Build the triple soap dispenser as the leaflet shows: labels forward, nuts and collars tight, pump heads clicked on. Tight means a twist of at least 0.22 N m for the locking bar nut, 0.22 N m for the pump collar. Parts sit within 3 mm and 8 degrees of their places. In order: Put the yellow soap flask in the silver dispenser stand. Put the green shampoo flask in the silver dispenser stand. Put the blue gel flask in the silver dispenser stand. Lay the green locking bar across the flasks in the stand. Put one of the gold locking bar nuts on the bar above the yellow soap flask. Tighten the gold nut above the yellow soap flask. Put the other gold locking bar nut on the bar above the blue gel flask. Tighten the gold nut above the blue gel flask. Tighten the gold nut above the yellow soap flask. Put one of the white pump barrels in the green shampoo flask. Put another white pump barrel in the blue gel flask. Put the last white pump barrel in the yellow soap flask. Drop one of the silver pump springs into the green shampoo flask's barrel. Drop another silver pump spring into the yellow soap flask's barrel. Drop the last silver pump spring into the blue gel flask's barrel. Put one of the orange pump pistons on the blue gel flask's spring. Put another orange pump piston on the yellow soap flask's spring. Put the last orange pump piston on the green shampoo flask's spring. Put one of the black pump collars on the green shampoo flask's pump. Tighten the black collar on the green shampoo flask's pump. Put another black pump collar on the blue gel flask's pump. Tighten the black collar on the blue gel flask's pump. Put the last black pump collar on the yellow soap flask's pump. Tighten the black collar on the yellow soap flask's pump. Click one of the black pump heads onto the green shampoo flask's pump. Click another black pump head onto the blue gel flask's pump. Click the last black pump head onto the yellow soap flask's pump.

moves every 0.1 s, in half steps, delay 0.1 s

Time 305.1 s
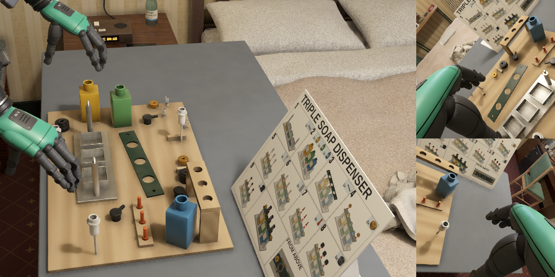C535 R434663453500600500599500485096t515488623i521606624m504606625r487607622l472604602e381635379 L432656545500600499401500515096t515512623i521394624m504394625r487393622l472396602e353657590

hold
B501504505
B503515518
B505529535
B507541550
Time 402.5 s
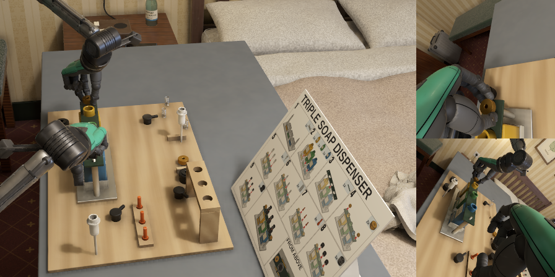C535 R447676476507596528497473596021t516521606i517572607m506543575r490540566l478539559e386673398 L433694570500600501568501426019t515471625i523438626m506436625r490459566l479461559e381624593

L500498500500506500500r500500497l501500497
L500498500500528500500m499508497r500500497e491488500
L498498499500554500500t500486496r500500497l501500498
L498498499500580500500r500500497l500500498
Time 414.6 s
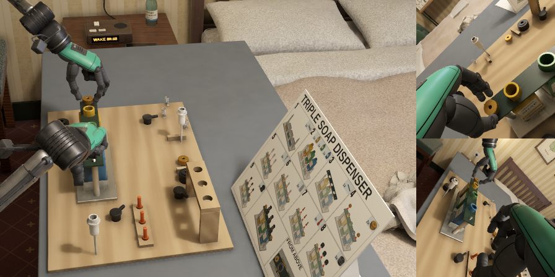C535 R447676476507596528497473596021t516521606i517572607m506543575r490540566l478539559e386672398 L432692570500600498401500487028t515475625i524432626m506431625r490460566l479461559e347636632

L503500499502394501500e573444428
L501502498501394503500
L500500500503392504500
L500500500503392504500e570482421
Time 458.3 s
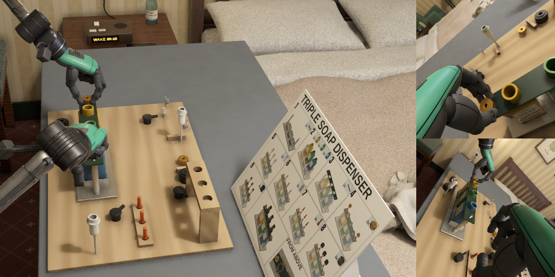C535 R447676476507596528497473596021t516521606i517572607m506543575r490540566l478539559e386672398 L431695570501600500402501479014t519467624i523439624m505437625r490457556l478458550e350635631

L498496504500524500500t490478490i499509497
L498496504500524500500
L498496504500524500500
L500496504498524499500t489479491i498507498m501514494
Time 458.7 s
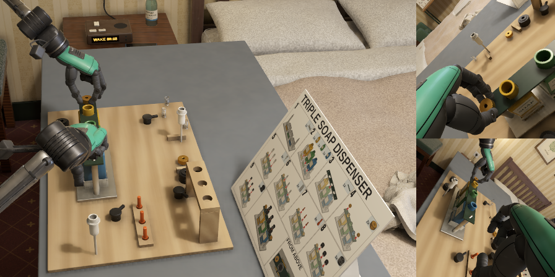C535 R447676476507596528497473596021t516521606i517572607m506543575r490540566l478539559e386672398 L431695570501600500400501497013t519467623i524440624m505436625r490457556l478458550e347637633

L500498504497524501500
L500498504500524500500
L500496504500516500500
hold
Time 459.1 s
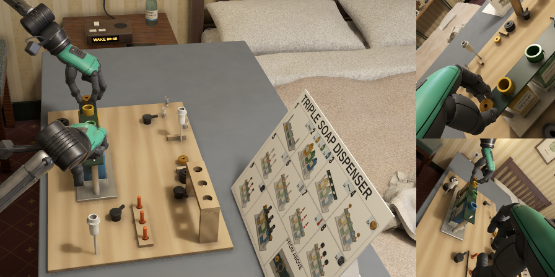C535 R447676476507596528497473596021t516521606i517572607m506543575r490540566l478539559e386672398 L431694570501600499401501514014t519467623i524440624m506436626r490457556l478458550e345640634

hold
Lt490479491i500504498m498515493
L498500504
hold
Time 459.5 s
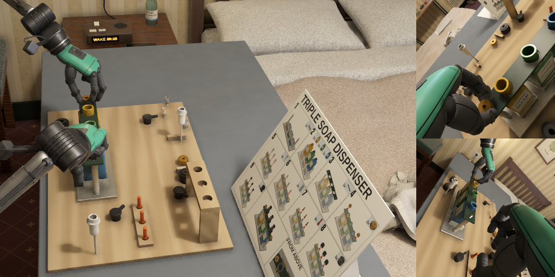C535 R447676476507596528497472596021t516521606i517572607m506543575r490540566l478539559e386672398 L431694569500600499401501517012t517466623i523443623m507435626r490457556l478458550e344640635

Li499501500m499516493
Lt492481491m500517492
Lt495484494i500501500m500515493
Lt497493498i500501500m500507498
Lt500501500i500500499m499500500
Li500499499m499499500
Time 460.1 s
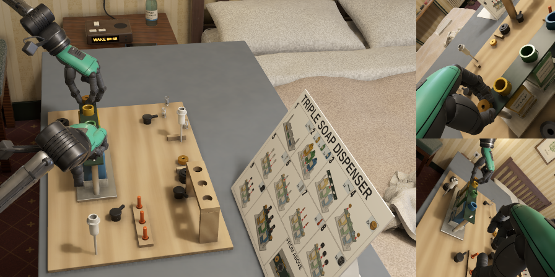C535 R447676476507596528497473596021t516521606i517572607m506543575r490540566l478539559e386672398 L431695569501600499401501517012t516466623i523443624m507434626r490457556l478458550e345640635

Lt499501500i500498500m499498500
Lt498502500i500498500m499498500
Lt498503500i500497500m500497500
hold
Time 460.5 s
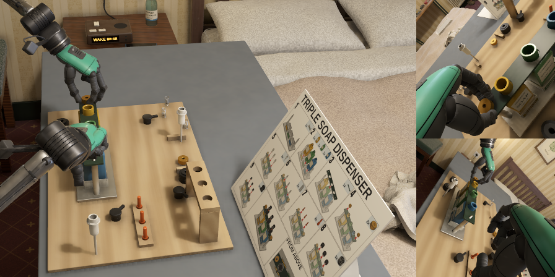C535 R447676476507596528497473596021t516521606i517572607m506543575r490540566l478539559e386672398 L431695570501600499401501517019t516469624i524439623m506431626r490457556l478458550e344640635

Lt498502499m500499500
Lt499501500m500501500
hold
Lt501499500
Lt501499500
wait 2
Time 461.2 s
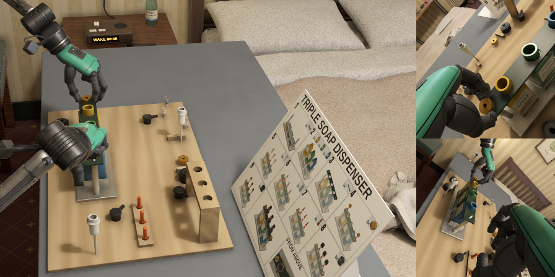C535 R447676476507596528497473596021t516521606i517572607m506543575r490540566l478539559e386672398 L431695570500600499401500516021t515471623i524438623m506430626r490457556l478458550e344640635

Li500501500
L500498500500496500500
L503494504500476500500
L504488506500450500500
L502488505500422500500e538460470
L503492504500404500500e559446451
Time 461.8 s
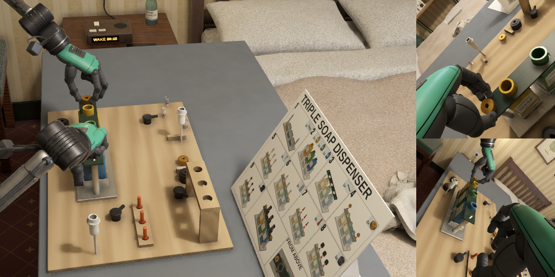C535 R447676476507596528497473596021t516521606i517572607m506543575r490540566l478539559e386672398 L431694571500600499400500498022t515471624i524437624m506430626r490457556l478458550e346638633

L503498504502394501500e575446437
L504502502502394501500i500502499
L502508501502410501500t500498499i500501500
L502512501502434501500e552484448
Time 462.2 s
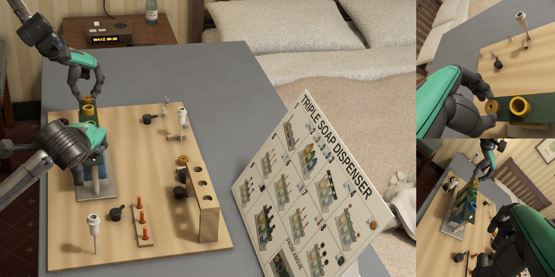C535 R447676476508596528497473596021t516521606i517572607m506543575r490540566l478539559e385672398 L432693572502600499427501432022t515472624i524439623m506430626r490457556l478458550e360628622

L502510501502462501500
Lt502495499i499500500
hold
Lt501494499
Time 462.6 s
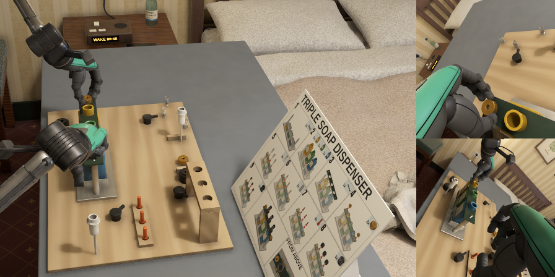C535 R447676476507596528497473596021t516521606i517572607m506543575r490540566l478539559e386672398 L432694571502600501452502412024t514473623i524439623m506430626r490457556l478458550e367626615

Li501500500
L498502499499500502500t501493499
Lt501500500i500497502m500504499r500503510l501503509
L498500499t500502501i500495502m500507499
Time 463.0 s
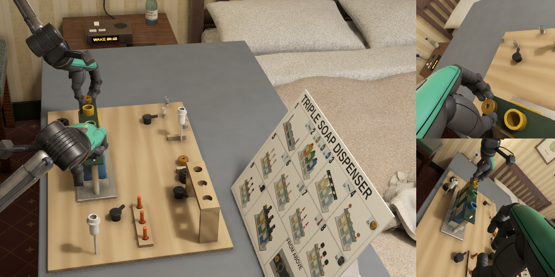C535 R447676476507596528497473596021t516521606i517572607m506543575r490540566l478539559e386672398 L432694571501600500452501412022t515472623i524438624m506430626r490457556l478458551e367626615

Lt500503501
Li500498500m500505500
Lm500505500
Lt500494499i499503499m500502499
Lt501484496i499508498m500506497r500500498l500499498
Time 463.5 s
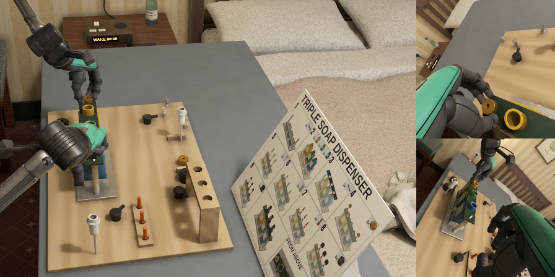C535 R447676476507596528497473596021t516521606i517572607m506543575r490540566l478539559e386672398 L432694571501600500452501412024t515474624i524433625m506438626r490460566l479461559e367626615

Lt502475492i498512497m500510495r500500497l501500497
Lt501482495i499507498m500509496r500500497l501500497
Li499507498m499510496r500500497l501499498
Lr500500497l501500498
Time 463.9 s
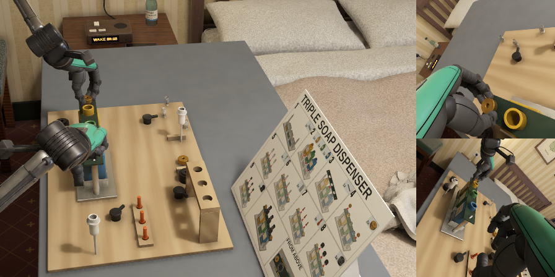C535 R447676476507596528497473596021t516521606i517572607m506543575r490540566l478539559e386672398 L432694571501600500452501412017t516470624i523438624m507437625r490460563l479461556e367626615

Lr500500497l500500498
Lr500500497l500500498
hold
Lr500499497l500499498
hold
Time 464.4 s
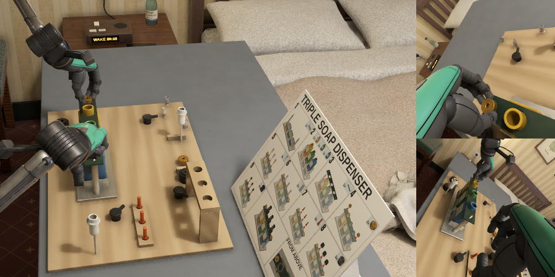C535 R447676476507596528497473596021t516521606i517572607m506543575r490540566l478539559e386672398 L432694571501600500452501412017t516470624i523438624m506438625r490460559l479460553e367626615

hold
L498500499500510500500r499499499l500499499
L498500499501520503500
L498500499499524502500
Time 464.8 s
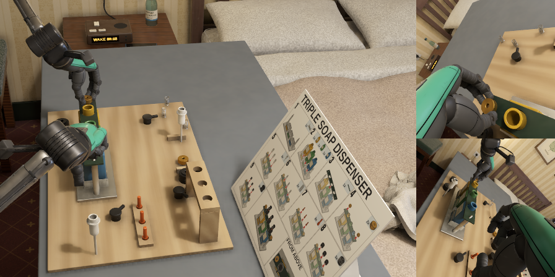C535 R447676476507596528497473596021t516521606i517572607m506543575r490540566l478539559e386672398 L432694571501600500450501414017t516470624i523438624m506438625r490459557l479459552e367626615

L498500499500522500500t499484495r500499499
L498500499500514500500
L498500499500506500500t498481494i499509498m500510496
Lt498479492i499511497m500511495
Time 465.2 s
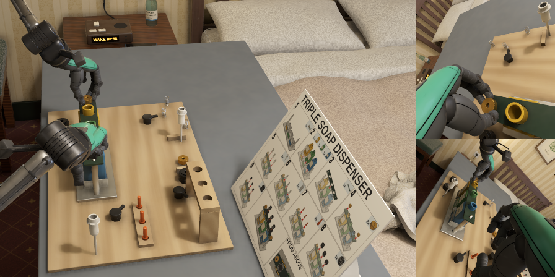C535 R447676477507596528497473596021t516521606i517572607m506543575r490540566l478539559e386672398 L431694571500600500438500422017t518470624i523437625m505438625r490458556l478459551e364627618

Lt498477491i499512496m500512494
L500500500500502500500t497477491
L500500500500510500500
L498500499500518500500
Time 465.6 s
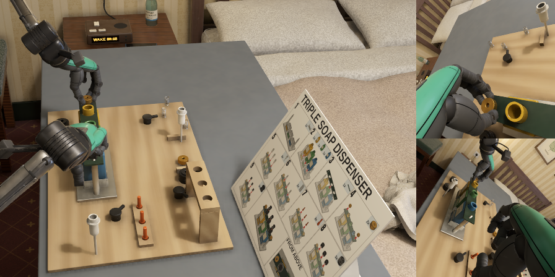C535 R447676476507596528497473596021t516521606i517572607m506543575r490540566l478539559e386672398 L431694571500600500436500423016t518469624i524438625m505438625r490457556l478459551e364628618

L498498499500524500500
L499498497498524499500
L501500498499516497500t495478492m501512495
hold
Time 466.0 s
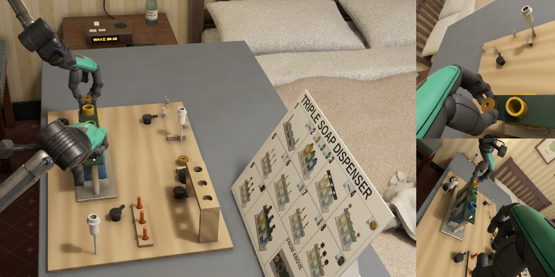C535 R447676477507596528497473596021t516521606i517572607m506543575r490540566l478539559e386672398 L431694571501600500426500433016t519469624i524437625m505438625r490457556l478459551e361629621

hold
Lt494478492
L498500499
L498498499499508502500
L498498499501516503500e487498507
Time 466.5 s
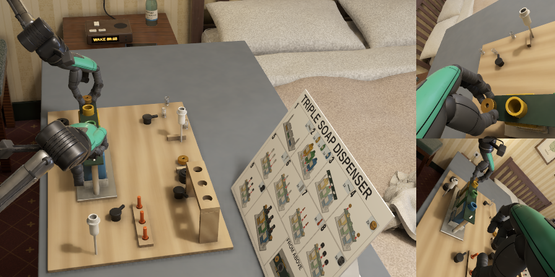C535 R447676476507596528497473596021t516521606i517572607m506543575r490540566l478539559e386672398 L431694571501600500425501434016t518469624i524438625m506438625r490457556l478459551e361629622

L498500499500520500500t493477491
L498500499500518500500
L499498497500512500500t498478492
hold
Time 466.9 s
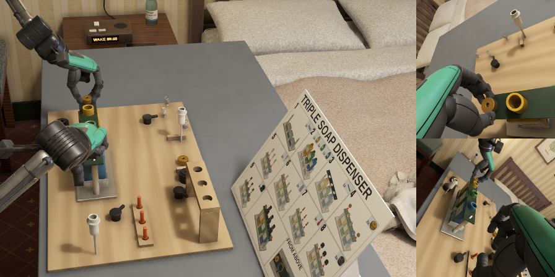C535 R447676477507596528497473596021t516521606i517572607m506543575r490540566l478539559e386673398 L431694571500600500418500443015t513468623i525438625m506438625r490457556l478459551e358630624

hold
L500498496498510499500t501479492i497513496
L500498496498518499500
L500498496498520499500
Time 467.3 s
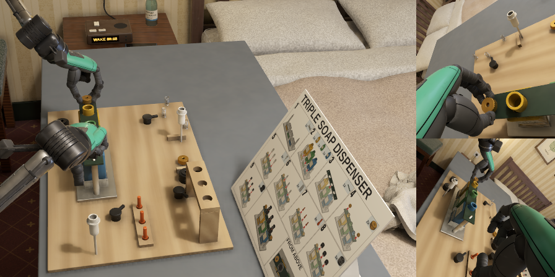C535 R447676477507596528497473596021t516521606i517572607m506543575r490540566l478539559e386673398 L431694571500600500415500447015t513469623i525438625m506438625r490457556l478459551e357631625

L501498494498518499500
L501498494500512500500
Lt500478492i497514495m500510496
hold
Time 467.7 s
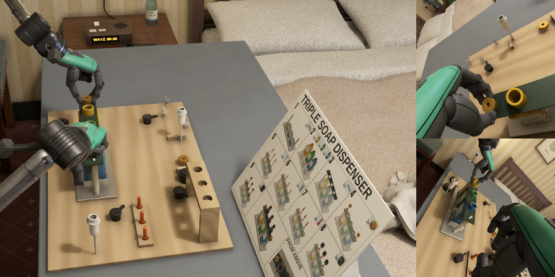C535 R447676477507596527497473596021t516521606i517572607m506543575r490540566l478539559e386673398 L431694571500600500410500457015t515469624i524437625m506439625r490457556l478459551e355632627

hold
L501498498500500500500
hold
hold
hold
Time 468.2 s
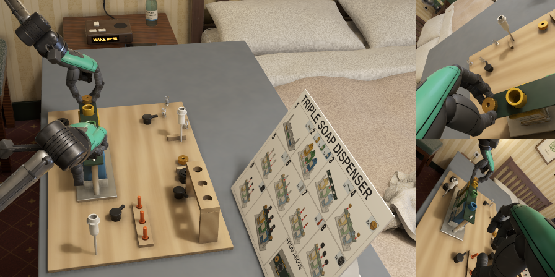C535 R447676476507596528497473596021t516521606i517572607m506543575r490540566l478539559e386673398 L431694571500600500410500456016t515469624i524437625m506439625r490457556l478459551e355632627

L500500500500500500500
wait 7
Lt499482494i498512496m500508497
Lt500493498i499505499m500503499
Lt500501500i500499500m500499500
Lt500501500i500499500
Lt499501500i500498500m500498500
Lt500502500i500498500m500498500
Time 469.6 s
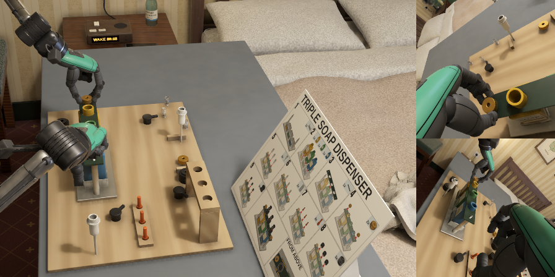C535 R447676476507596528497473596021t516521606i517572607m506543575r490540566l478539559e386673398 L431694571500600500410500456020t516471624i524435626m506437625r490457556l478459551e355632627

Lt500503500i500496500m500496500
Li500497500
Li500499500
Lm500498500r500500503l500501502
Lt499500500r500501504l500502505
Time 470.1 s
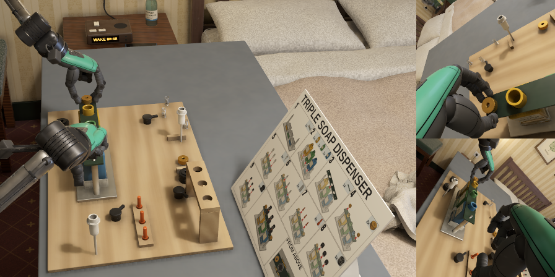C535 R447676476507596528497473596021t516521606i517572607m506543575r490540566l478539559e386673398 L431694571500600500410500456026t516474624i524432626m506433625r490457556l478459551e355632627

Lm501499500r500502507l500501504
Lr500501504
Lt500501500r500499503l501500502
Lr500500502
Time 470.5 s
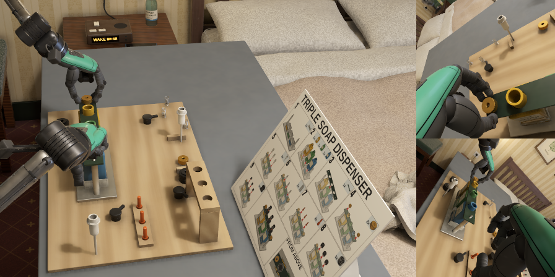C535 R447676476507596528497473596021t516521606i517572607m506543575r490540566l478539559e386673398 L431694571500600500410500456027t515474624i524432625m506432625r490459562l478460556e355632627

Lr500500502l500500502
Rt501499503i500503505m500500502 Ll500500502
Rt501491512i500513514m499504519 Lr500500502
Rt501480517i501525516m498524541 Lr500501501
Rt498474513i503527510m499547544 Lr500501501
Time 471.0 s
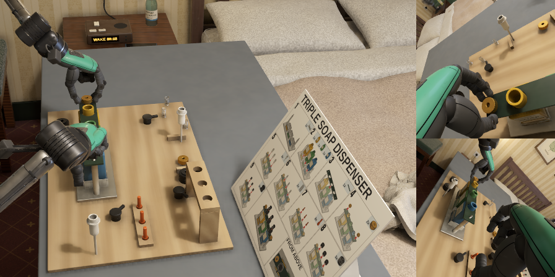C535 R447676476507596528497473596027t517519611i516578615m506543581r490540566l478539559e386673398 L431694571500600500410500456028t515475624i524432625m507432625r490459565l478460559e355632627

Rt499476505i506518503m501557528 Ll501501501
Rt499486500i506506500m502538510
Rt499494499i504502500m501519501
Rm500506499
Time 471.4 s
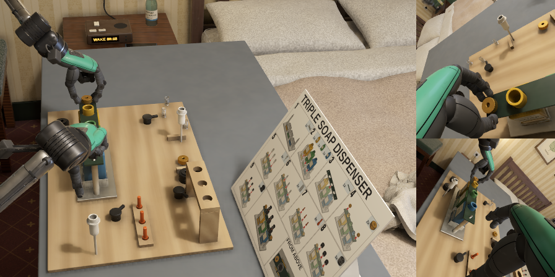C535 R447676476507596528497473596096t516489624i522605624m506600626r490540566l478539559e386673398 L431694571500600500410500456028t515475624i524432625m507432625r490460566l479461560e355632627

hold
Rt500502501i500497501m500499500 L500498500
R504504509500504500500t500507502i500492501m500493500 L499492497500502500500
R511508519497508501500t500511501i500489500m500488500 L500482496499508497500
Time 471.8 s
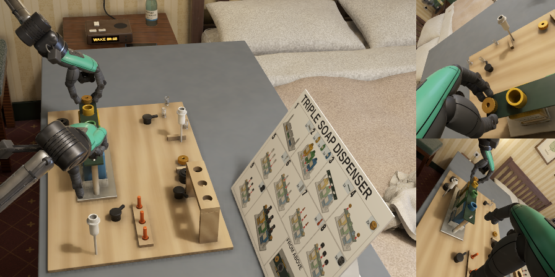C535 R447676477508596528497473596096t515489623i523602625m506605626r490540566l478539559e386673398 L431694571500600500410500457028t515475624i524432625m507432625r490460566l479461560e355632627

R522518536495514502500t500513501m500489500 L497476501500516496500
R532524552495522502500t500510500i500496498m500489500 L494472512502524496500
R541534568492528503500i500494499m500488500 L488472523503534495500
R550538578492532503500i500488500m500488500 L484474530504544493500
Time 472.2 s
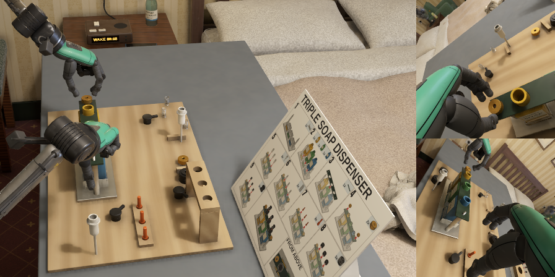C535 R452681485509597523509476597072t515504627i523591625m506590626r490540566l478539559e390675401 L430689572503600501405503469028t515475624i524432625m507432625r490460566l479461560e351633630

R554542584492536503500t500502498i500488500m500488500 L483478536505554491500
R554542587492536503500t500508499i500488500m500495500 L483480538503560490500
R554542587491536504500t500511500i500495500m500494500 L481482542501560489500
R555542585493536505500t500512500i500496500 L481484542501560489500
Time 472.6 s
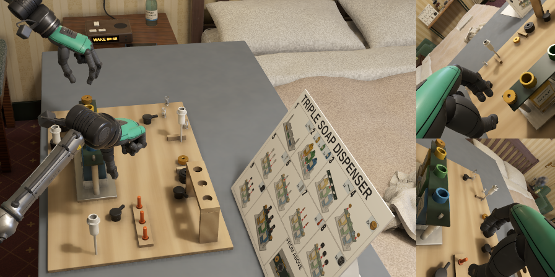C535 R464690502510598514534483593053t515509624i523576625m506578626r490540566l478539559e401679413 L427684580510600501401509509028t515475624i524432625m507432625r490460566l479461560e336643638

R555542585494536504500t500502500m500497499 L483484543499562488500
R555542585494536504500t500509499i500493499m500493498r500500498l501501499 L483484543499562488500
R555542585493538505500t500503500i500499500m500499500r501500500l501500500 L483484545497562487500
R555544585495538506500t500506500i500498500m500498500 L483484545497562489500
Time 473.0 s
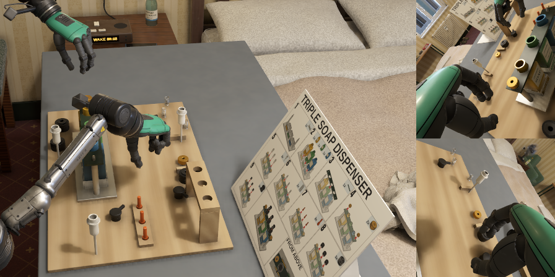C535 R475699520508599506557490581037t515519624i523571625m506571624r490540565l479539559e411681429 L424681589517598495415517550028t515475624i524432625m507432625r490460566l479461560e322654641

R555544585495536506500t500500501i500503501m500503501r500500501 L484484544496562491500
R556544583495536506500t500499500 L485484542496560491500
R550538573495532504500i500502500 L487486538495554493500
R542532562498528504500 L490490533494546495500
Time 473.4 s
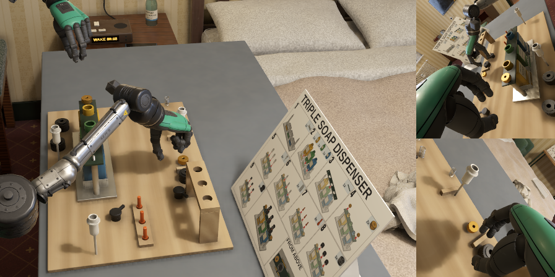C535 R487708537503600501577497564038t515520625i523574626m506574625r490540566l479539559e418680452 L421677598520597483446525580028t515475624i524432625m507432625r490460566l479461560e320657641

R531522545498520504500 L493492523496534495500e521484498
R521516529499514502500 L494494515497522496500e515486497
R511506513 L497494505500512500500
hold
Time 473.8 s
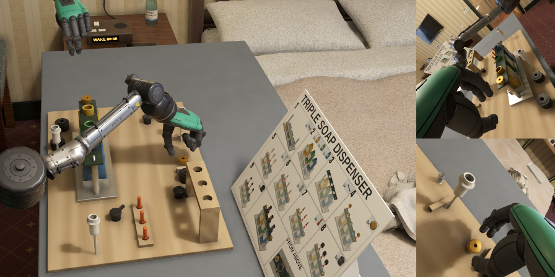C535 R493713545500600499584501554039t515520624i523574625m506574625r490540566l479539559e418677468 L419676602518595476466529589028t515475624i524432625m507432625r490460566l479461560e324654641

L501498498500500500500
R500500500 L498500499
hold
hold
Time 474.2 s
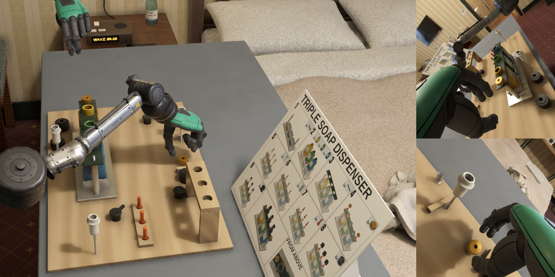C535 R493713546500600500584500554039t515520624i523574625m506574625r490540566l479539559e418677469 L419676602518595476466529590028t515475624i524432625m507432625r490460566l479461560e324654641

hold
R501508498t500502500i500499500m500499500
R500518500t500507499i500497499m500497499r500500498l500500499
R500528500t500502500i500499500m500499500r500500499l500501500
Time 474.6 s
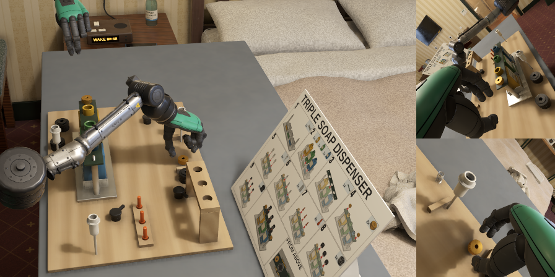C535 R493714546500600500584500554038t515521624i523573625m506573625r490540566l479539559e418678469 L419676602518595476466529590028t515475624i524432625m507432625r490460566l479461560e324654641

R500532500t500499500r500500501l500500501
R498528499r500500501l500500501
R498516499
R500506500i500499500
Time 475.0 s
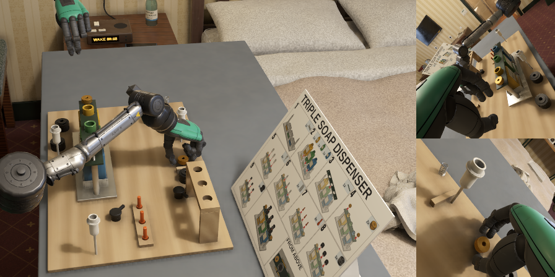C535 R493720546500600500584500554036t515521624i523573625m506572625r490540566l479539560e418680469 L419676602518595476466529590028t515475624i524432625m507432625r490460566l479461560e324654641

hold
hold
Rt500502500i500497500m500497500
Rt500504500i500495500m500495500
Rt500504500i500495500m500495500
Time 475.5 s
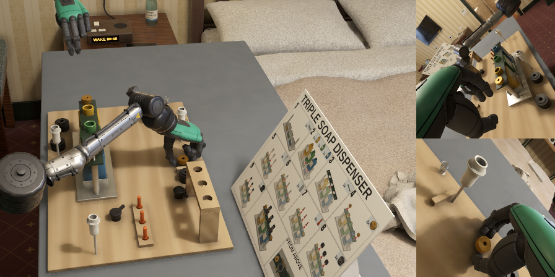C535 R493721546500600500584500554034t515522624i523570625m506571625r490540566l479539560e417681469 L419676602518595476466529590028t515475624i524432625m507432625r490460566l479461560e324654641

Rt500504500i500495500m500495500
Rt500503500i500495500m500495500
Rt500503500i500495500m500495500
Rt500503500i500495500m500495500
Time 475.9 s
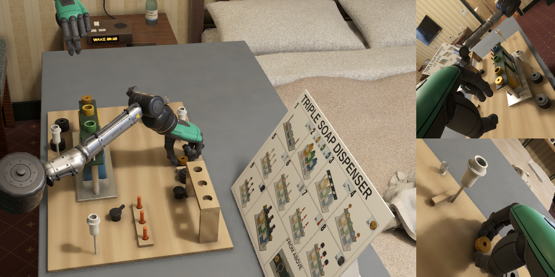C535 R493721546500600500584500554023t515527624i523564625m506564625r490540566l479539560e417681469 L419676602518595476466529590028t515475624i524432625m507432625r490460566l479461560e324654641

Rt500501500m500499500
Rt500504499i500498499m500498499
Rt501508498i499497498m500497498r500500497l500500498
Rt501512497i499496498m500495497l501500497
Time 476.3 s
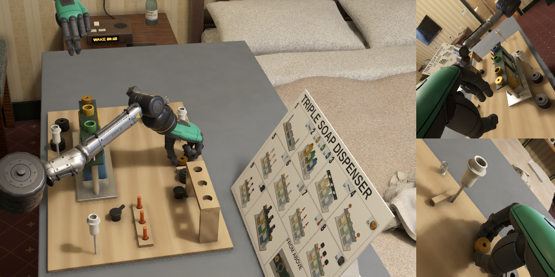C535 R493721546500600500584500554020t515527624i524562625m506563626r490540566l479539560e417681469 L419676602518595476466529590028t515475624i524432625m507432625r490460566l479461560e324654641

Rm500495498r500500497
Ri499494499r500500497l501501497
Rr500500497
Rr500500497l500500498
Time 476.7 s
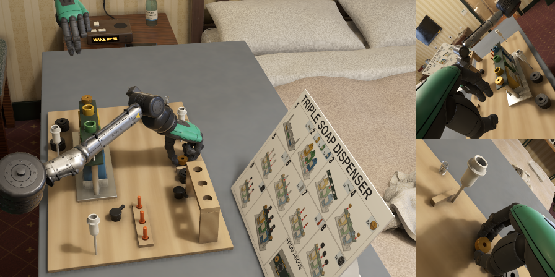C535 R493721546500600500584500554019t515528624i523562625m506562625r490540562l479540556e417681469 L419676602518595476466529590028t515475624i524432625m507432625r490460566l479461560e324654641

R498498499r500500497l500500498
R496490498e505492491
R490478493500498500500r500501497l500501498
R477464484500494500500
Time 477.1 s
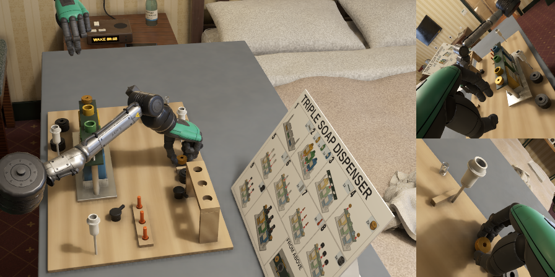C535 R493720545501600499584500554019t515528624i523562626m506562625r490540559l479540553e418680468 L419676602518595476466529590028t515475624i524432625m507432625r490460566l479461560e324654641

R460454473500488500500
R442448459500482500500r499501499l500501499
R427444449499478502500
R418444444499474502500
